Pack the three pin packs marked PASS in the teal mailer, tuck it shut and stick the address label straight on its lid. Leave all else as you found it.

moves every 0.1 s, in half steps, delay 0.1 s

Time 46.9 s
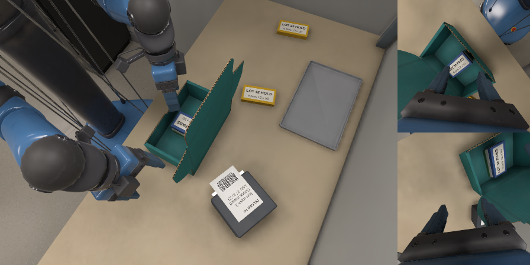C567 R465630277532594512569468565071e387605312 L478633331503597475485525596064e432606402

R494500494536546477500 L530492540463458528500
R499498494539546480500 L532490539463458528500
R503496494540546482500 L535488538462458526500
R506494494540544482500 L540488537464456525500
R508494493540544482500 L545486534464456525500
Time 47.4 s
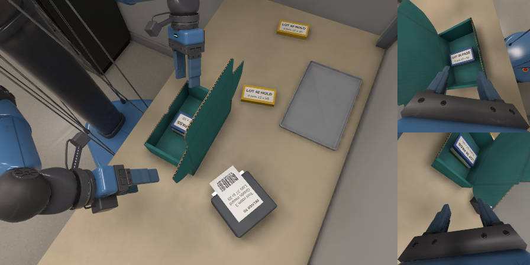C567 R464629275557578524578439513064e377607315 L487630341496581441441546567064e426609415

R508492491543542482500 L549486534464456525500
R510490490544542484500 L554486534464456525500
R514490488544542484500 L559484531464456525500
R516490484546540483500 L564486528464456525500
R515490482547540485500 L569486528463456524500
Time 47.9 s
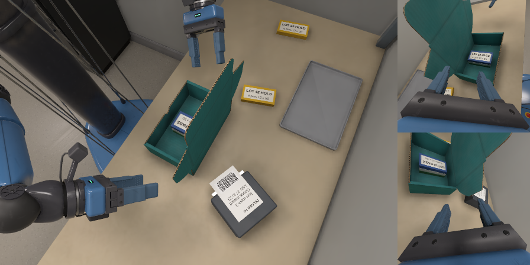C567 R467627272578557525562434457064e372608318 L502626351509556418411542519064e421609420

R515488478547538485500 L573486527463456524500
R514488476548538484500 L575488526463456524500
R515488473548538484500 L580488523463456524500
R515490471548536484500 L582490518462456522500
R514490469547536482500 L579494506463458521500
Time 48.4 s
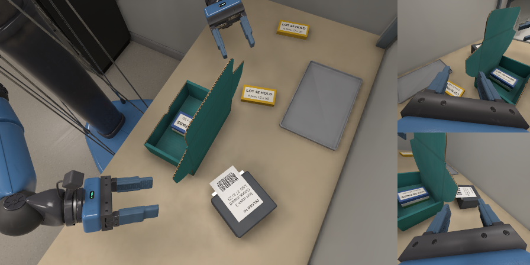C567 R471624266592535515530459414064e369609321 L523623358535529411407518469064e422609420

R516492468547534482500 L572498489469464518500
R524494470547532482500 L549498465480478509500
R535494476544530484500 L524500449493490504500
R544498493526518490500 L509500463
R550498511509506495500
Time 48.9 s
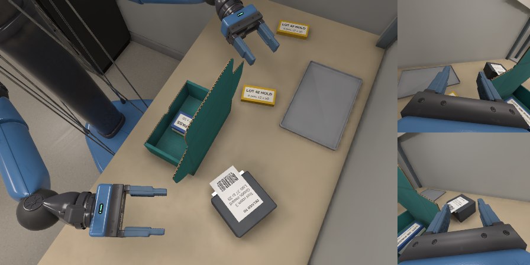C567 R480623258598518497498499400064e370609321 L537622351552517417415500447064e428609418

R532498512502502499500
hold
R499498503
hold
hold
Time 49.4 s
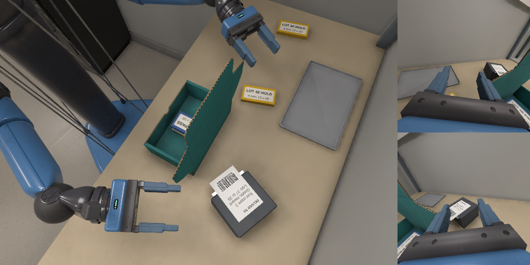C567 R484622260598517497497500400064e371609320 L537622351552517417415500447064e428609418

hold
R505500513 L490500494499500498500
R507500524 L480498493
R495500524 L475498500
R483498519 L475498509
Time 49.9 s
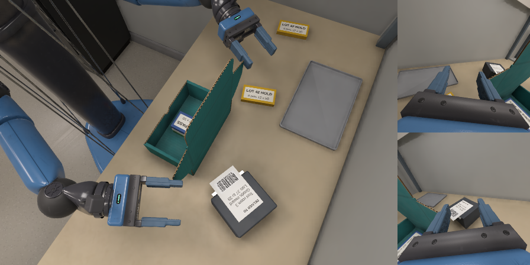C567 R485622263598517497497500400064e371609321 L534622350552517417415500447064e426609419

R478498517 L474500510
R477498520 L473500509
R477498525 L466500505
R477498532 L461498504
R478496538 L455498498
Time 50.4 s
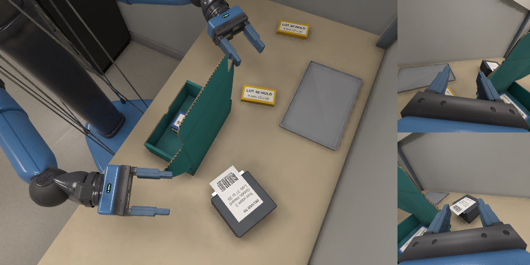C567 R479623268598518496496499400063e365609326 L526623352553517417416501447063e419609420

R483496542502498499500 L455498493
R491498540502496499500 L464498489498506501500
R498500533502490499500 L472498484498512501500
R505500525501480497500 L485500481497522499500
R510500517501472495500 L494500481495530499500
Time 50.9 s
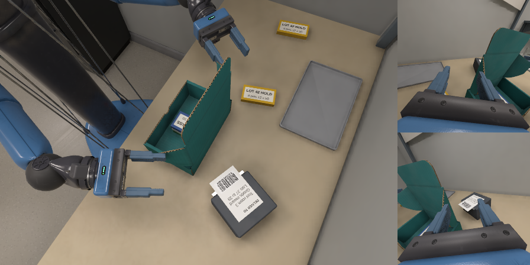C567 R476622278599517502502500400063e360609332 L517622350547516413412500452063e412609422

R514500513501466495500 L495500480495534499500
R515500514501464495500 L494500478495536499500
R514500517500464496500 L493500479496536498500
R515500519500464496500 L493500479496536498500
R515500519502464496500 L493500479496536500500
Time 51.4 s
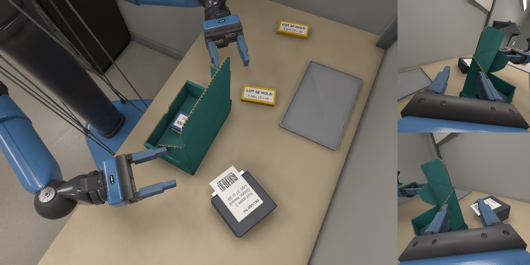C567 R480622282594511533533500406063e369609322 L515622344518511402402500482063e425609419

R516500516502464496500 L492500477496536500500
R517500518502464496500 L493498476496536500500
R515500519502464496500 L492500477496536500500
R516500521502464496500 L492500477496534500500
R516500521502464496500 L491500475497534499500
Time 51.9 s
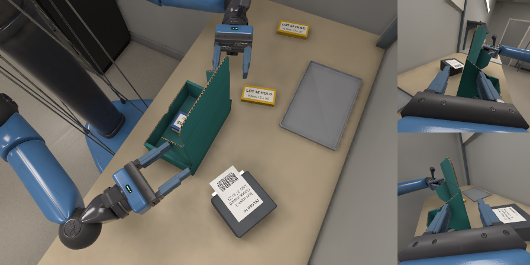C567 R484623287577506563563500423064e383605308 L513622338483505402401500517064e444605415

R516500521501464497500 L491500475498534501500
R515500519502466499500 L492500477497532502500
R515500519502472499500 L493500479497526502500
R513500515502480499500 L492500482498520501500
R506500510 L494500490
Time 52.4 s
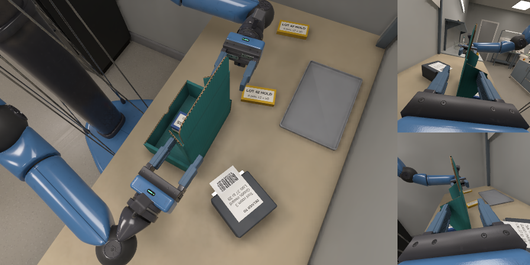C567 R488622292555502584584500445064e399596295 L511622332456501410410500544064e463596407

L497498495
R499498503 L497498499501500497500
hold
L499500498
R500500500499500498481 L497500499500500500481
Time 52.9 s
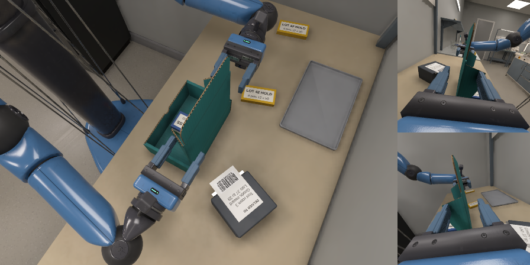C567 R488622293553502585585500447064e402594293 L511622332453502412412501547064e466594406

R491502508493500492500 L489502504498500492500
R480504514488500486500 L481504511493500483500
R470506520484500479500 L470506517491500475500
R466506522481500474500 L465508520488500470500
R466510522480500472500 L464510518487500468500
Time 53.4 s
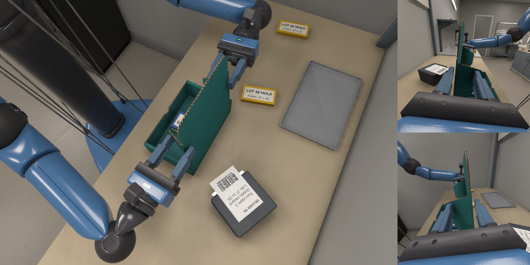C567 R484623296553504585584484448045e397597297 L506623334453504412413516547045e461598408

R470512520478498473500 L468512516487500468500
R474514519478498473500 L471514514488502467500
R476516518480498472500 L473516513487502466500
R477518516480498472500 L475518512486502467500
R478520515478496473500 L476520511487504468500
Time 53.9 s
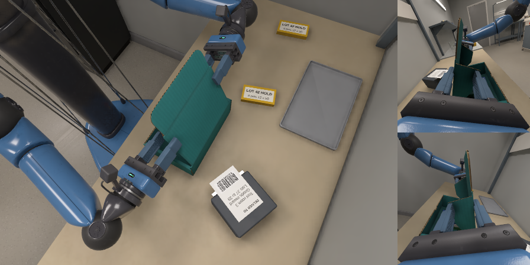C567 R476627300553507584577453456045e389603304 L498627339454507411423547543045e451603411

R481522515478496473500 L478522510487504468500
R481524515478496473500 L478524510487504468500
R483526514478496473500 L479526507488504467500
R485524513481496474500 L481524506489504469500
R487522510483496478500 L485522506491504475500
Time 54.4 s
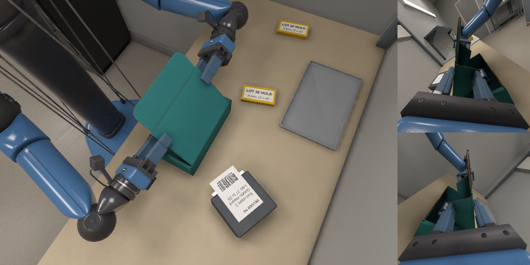C567 R471634304553511584561426472045e385605308 L492634341454511412446575538045e445605413

R491516508487498485500 L489516504492504482500
R494510506493498492500 L492510502496502489500
L496504500
hold
R501498502500500500500
R499498498
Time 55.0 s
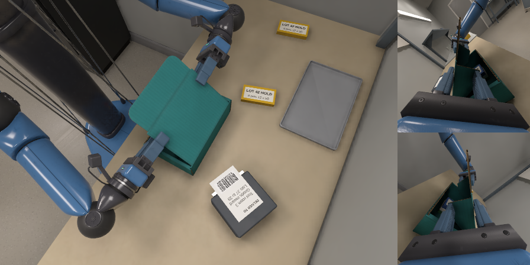C567 R469637305552512584555419478045e384605308 L491637342454512412454581536045e444605414

R488490484
R475480468500500500485
R464468477503498498500
R456456495507498496500
R451448512510498494500
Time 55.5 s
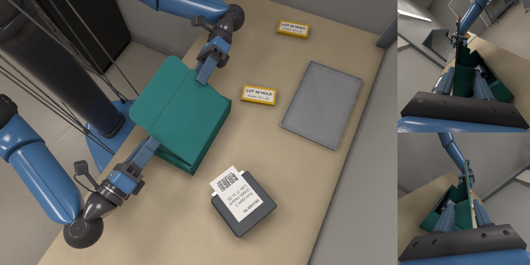C567 R463632300552510585554419477045e382605308 L491637342454512412453581536045e444605414

R455446521512496493500
R468454532512496493500
R483466539509496495500
R503482542
R515494538
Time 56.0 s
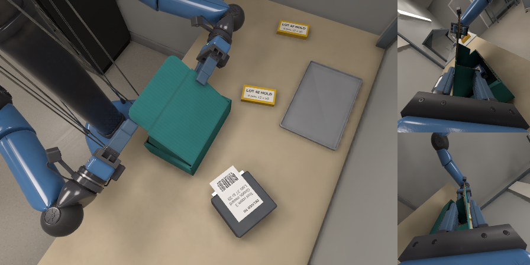C567 R455620308550501587551419472030e374608316 L491637342454512412453581536045e444605414

R513500523
R504500507502500499500
hold
R499498498500500500470
hold
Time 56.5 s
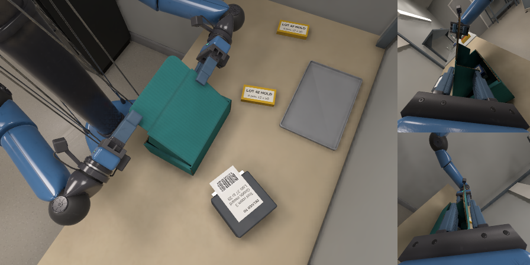C567 R457620312550500587551419471030e373608318 L491637342454512412453581536045e444605414

hold
hold
hold
hold
hold
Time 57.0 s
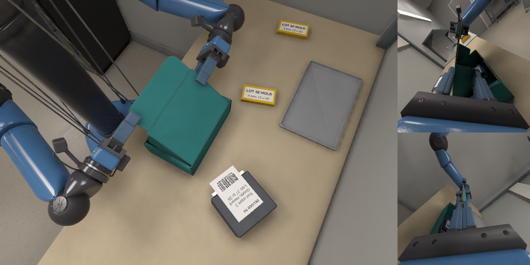C567 R457620312550500587551419471002e373608318 L491637342454512412453581536045e444605414

hold
R498500501 L501498502
R497504502495500491500 L507494517
R495508503490500483500 L517488534500500500540
R495510503487500477500 L521484541505498504540
R495512503484500472500 L518484536509496508540
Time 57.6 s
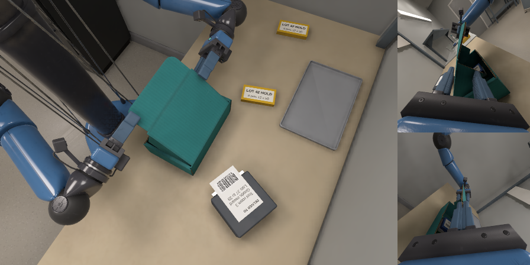C567 R457621312550500587544414475002e373608319 L493635347454512412453580536045e445605414

R495514503482500469500 L508486518515492514540
R494514501480500470500 L500490504523488519540
R496514500480500470500 L495492499525488523500
R498514501481500467500 L495490499525488523500
R498514501481500467500 L496492500526488525500
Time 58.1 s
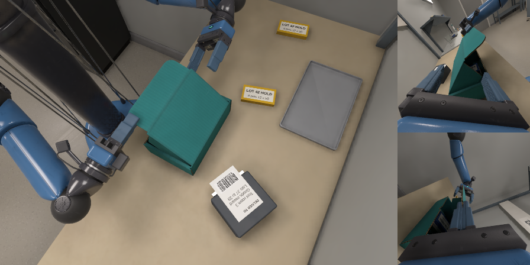C567 R455625313550500587518402490002e372608319 L494632351459521411437564544094e441606416

R500514500479500468500 L497492499526488525500
R502514499479500468500 L497492499526486522500
R502514499482500469500 L496490500526486522500
R501514497482500469500 L496490500525488523500
R503514498479500468500 L496492500525488523500
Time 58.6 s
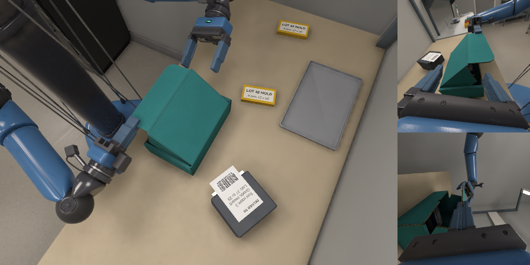C567 R455629313550499587488401506002e373608318 L493630351464535414420536548094e436607417

R503514498479500468500 L496492500525488523500
R503514498480500470500 L491492496525488523500
R505512497482500469500 L482494480520490519500
R505512497482500469500 L473498460514494513500
R507512496480500470500 L468500447
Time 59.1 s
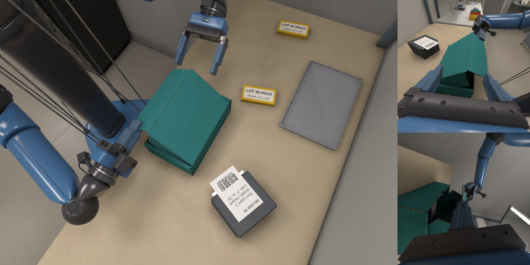C567 R456633313550500587460411523002e374608317 L490628348464546418411509544094e434608417

R507512496480500470500 L466502441
R506512494482500469500 L468502444
R507510496482500469500 L471504452
R507508496483500475500 L482522473
R505506497487500482500 L495536491
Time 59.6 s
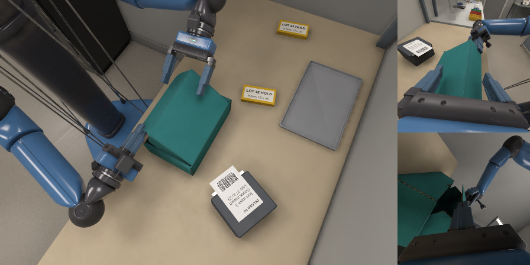C567 R459636311550500587436433536002e377607314 L482631333464547419410507544094e431608415

R502502499493500488500 L500528500
R500500500
hold
L500498500500498500489
hold
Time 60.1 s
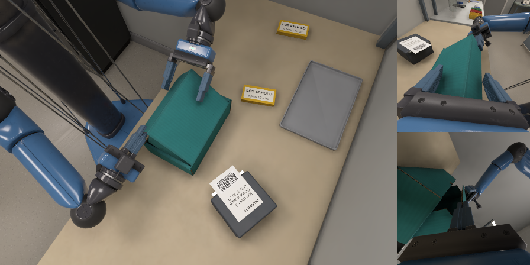C567 R459636311550500587433437538002e378607314 L482634333464546419410507544094e430608415

hold
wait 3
R498500501500500500514
R498500501500500500508
hold
hold
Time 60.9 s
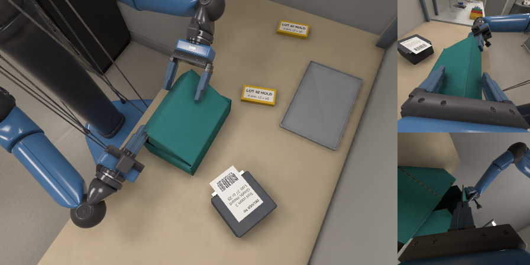C567 R459637311550500587433437539002e378607314 L482634333465546419410507543085e430608415

R498498497
R490498483
R481500467 L498502501501500502493
R478500462
R479500463 L498500501500500500490
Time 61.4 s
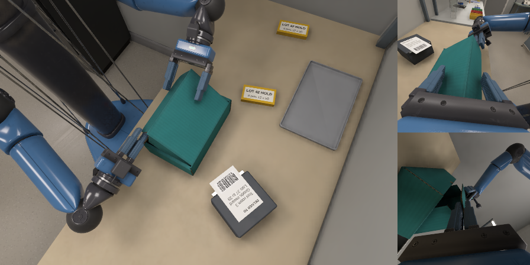C567 R457636307550500587432437539009e378607312 L482634333465546419410507543084e430608415

R487500477 L500502500500500496500
R496498493 L501504502498500492490
L499506503496500493494
L501506502496500493490
L500506500496502493500
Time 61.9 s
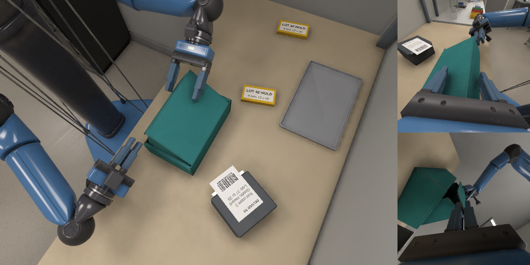C567 R454636302550500587432437539009e379606310 L482635333467546418410512543071e429608416

L502504499496500493500
L500500500500500500500
hold
hold
L502500499500500500505
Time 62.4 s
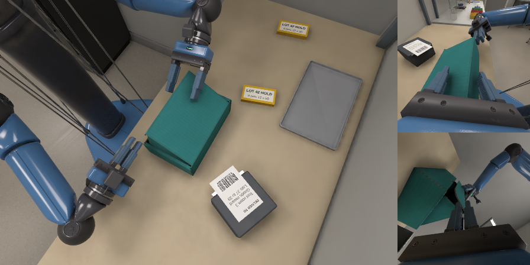C567 R454636303550500587432437539009e379606310 L481635333467545417411515543066e428609416

hold
hold
L502500499500500500497
L503500498500500500489
L503502498499500498500
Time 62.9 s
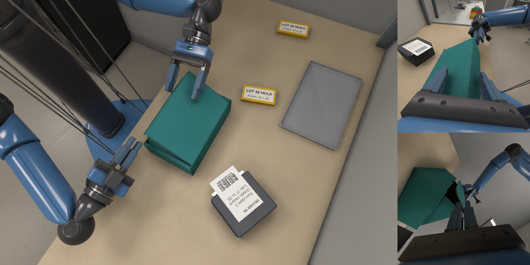C567 R454636303550500587432437539009e379606310 L481635333467545417411514543072e428609416

L503502498497500495486
L503504498496500493500
L500506500498500492492
L500504500498498492500
L497506499497500495500
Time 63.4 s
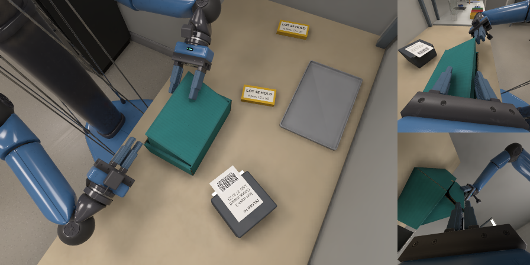C567 R454636302550500587432437539009e379606310 L482636333470545416412520543053e427609416

L500504500
L500498500501500502500
hold
L500500500500500500504
hold
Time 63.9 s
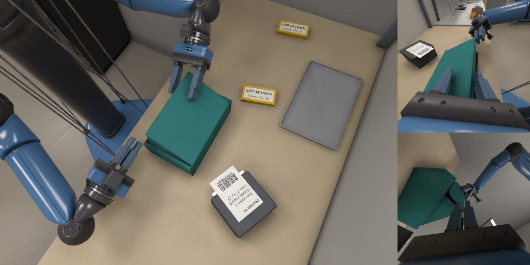C567 R454636302550500587432437539009e379606310 L482636333470544416412521543052e427609416

hold
R499494498 L497508502499500494500
R499486498 L493516504496500489497
R499484498 L493518504494500490500
R499486498 L493520504496498493507
